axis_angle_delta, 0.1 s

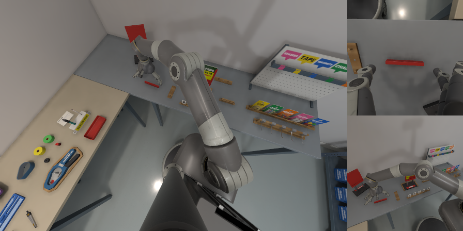R 410 638 76, 0 0 -100, -12 99 0, 152, tips 0 -89 176, 30 123 158, 0 86 178, -30 124 157. Base. Camera -11 185 816, 31 18 -93, 50 -87 0

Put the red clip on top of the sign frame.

position: 0.1 0.0 -2.2; rotation: 0.91 -0.37 0.20 0.4; gripper: 15.2; thumb: 0.0 0.1 0.0; index: 0.0 0.1 -0.1; middle: 0.0 0.0 0.0; ring: 0.0 0.0 0.0
base: 0.0 0.0 0.0
